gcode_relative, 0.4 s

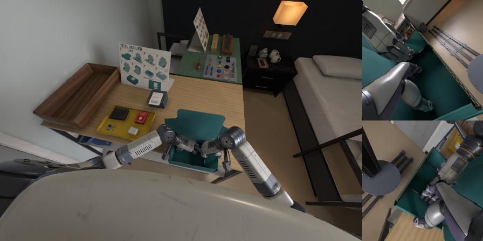R 338 -110 951, 0 -35 -94, 3 94 -35, 55, tips 14 8 124, 21 78 125, 4 78 124, -12 78 122, -28 80 109. L 358 28 896, 9 -1 -100, -1 100 -1, 87, tips 16 4 124, 22 -98 126, 4 -98 125, -13 -99 122, -27 -98 106. Base. Head 11 57. Camera 113 14 1602, 53 11 -84, 20 -98 0

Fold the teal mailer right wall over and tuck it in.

T1 G91 G1 X-0.1 Y-5.6 Z1.6 A1.2 B-0.2 C-0.3 S53.8
T1 M100 (thumb) -0.5 -7.8 0.0
T1 M100 (index) -0.1 14.2 0.8
T1 M100 (middle) 0.0 10.4 1.3
T1 M100 (ring) 0.0 14.0 0.0
T1 M100 (little) 0.9 11.9 1.0
T2 G91 G1 X0.0 Y0.0 Z0.0 A0.0 B0.0 C0.0 S91.9
T2 M100 (thumb) -0.5 0.9 0.6
